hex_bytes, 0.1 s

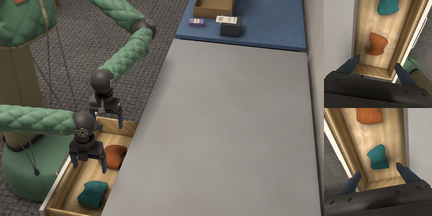R -270 1106 1024, 0 100 0, 98 0 -22, 100. L -224 1072 1228, 0 100 1, -98 0 22, 100. Base. Camera 1919, 0 63 78, 100 1 0

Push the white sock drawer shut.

8027A87FA7CE7FD7FF16B800800800800800800182800800800
